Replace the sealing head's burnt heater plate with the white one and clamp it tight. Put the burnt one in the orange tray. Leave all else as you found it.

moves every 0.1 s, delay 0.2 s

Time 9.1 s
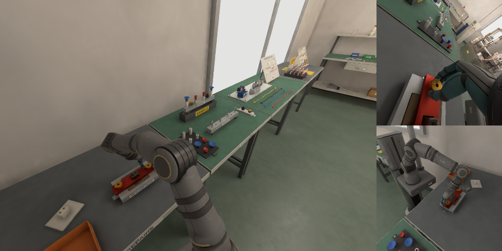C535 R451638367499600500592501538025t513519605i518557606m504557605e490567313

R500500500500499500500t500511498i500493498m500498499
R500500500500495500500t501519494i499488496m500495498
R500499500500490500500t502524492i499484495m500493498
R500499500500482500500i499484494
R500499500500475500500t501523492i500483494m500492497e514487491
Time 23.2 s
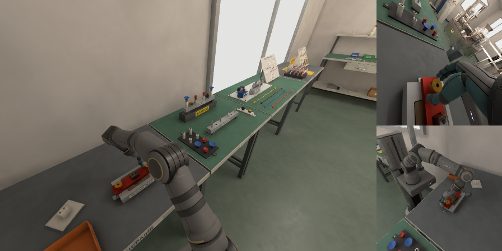C535 R451637367500600500600500500044t513512604i518567605m504567605e485574316

R501500500500497500500t500504500i500495500m500495500
R501499500500496500500t499503500i500495500m500495500
R501499500500495500500t499503500i500495500m500495500
R501499500500494500500t500503500i500495500m500495500
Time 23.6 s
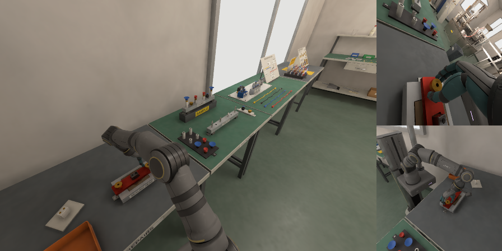C535 R451637367500600500600500501033t513516604i518562605m504562605e486574317

R500500501500491500500t500504500i500495500m500495500
R500500501500482500500t500504500m500495500
R500500501500472500500t500499500i500498500m500499500
R500500500500455501500t500506499i500494498m500498499
